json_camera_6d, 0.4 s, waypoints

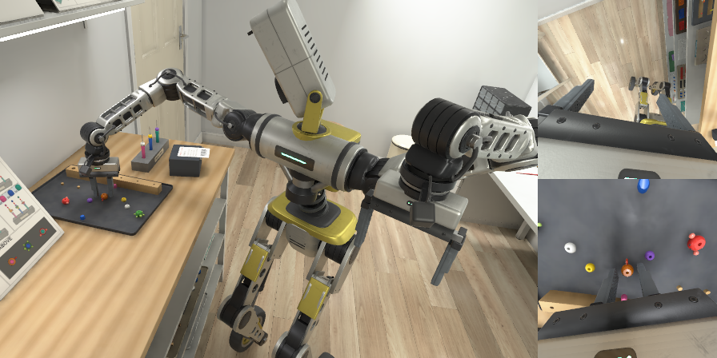R -535 45 1204, -10 85 52, -98 2 -21, 34. L 193 116 559, -10 85 52, -81 -37 46, 110. Base. Camera 742, 10 -85 -52
{"right": {"position": [-0.535, 0.045, 1.204], "rotation": [0.189, 0.528, -0.828, -0.977, 0.016, -0.213], "gripper": 0.034}, "left": {"position": [0.193, 0.116, 0.559], "rotation": [-0.581, 0.370, -0.724, -0.807, -0.373, 0.457], "gripper": 0.110}, "base": [0.000, 0.000, 0.000]}

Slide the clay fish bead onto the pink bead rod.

{"right": {"position": [-0.536, 0.053, 1.210], "rotation": [0.189, 0.529, -0.828, -0.977, 0.015, -0.213], "gripper": 0.034}, "left": {"position": [0.193, 0.116, 0.559], "rotation": [-0.581, 0.370, -0.724, -0.807, -0.373, 0.457], "gripper": 0.110}, "base": [0.000, 0.000, 0.000]}
